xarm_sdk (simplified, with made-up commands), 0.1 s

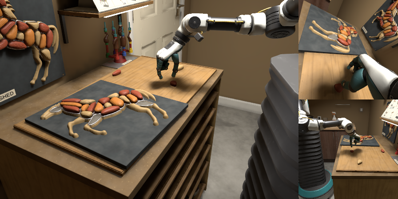R 427 -435 69, 0 -1 -100, 88 48 0, 25, tips 15 19 125, 15 75 125, 6 43 74, -10 40 66, -21 39 60. Base. Camera 350 522 471, 14 -87 -47, -99 -15 -1
arm.set_servo_cartesian([426.5, -435.2, 68.7, -179.8, 0.2, 118.8])
arm.set_gripper_position(222)
arm.move_thumb(15.1, 18.8, 124.6)
arm.move_index(15.4, 74.5, 125.1)
arm.move_middle(5.7, 43.1, 74.0)
arm.move_ring(-9.6, 40.3, 66.0)
arm.move_little(-21.5, 39.3, 59.9)
base.move(0.0, 0.0, 0.0)

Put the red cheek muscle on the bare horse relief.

arm.set_servo_cartesian([415.3, -444.8, 66.1, -180.1, 0.2, 133.9])
arm.set_gripper_position(225)
arm.move_thumb(15.1, 18.5, 123.8)
arm.move_index(15.2, 74.6, 125.1)
arm.move_middle(5.6, 43.2, 74.1)
arm.move_ring(-9.6, 40.3, 66.3)
arm.move_little(-20.8, 39.3, 59.7)
base.move(-0.1, 0.0, 0.0)
